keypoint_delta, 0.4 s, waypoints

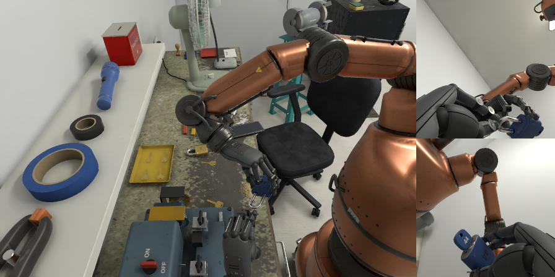R 84 476 381, 29 91 -31, 73 -42 -54, 38, tips 7 24 106, 21 74 107, 2 76 110, -8 34 56. L 55 477 300, 34 4 94, 29 94 -15, 0, tips 12 -36 104, 19 -41 105, 5 -41 104, -8 -34 54. Camera 768, -4 66 75, 100 7 0

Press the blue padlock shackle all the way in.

R500499500511494492489507508t503521494i499492500m500487499r500500500 L500495507503506497504506498t500498499i500501500m501501500r500500496
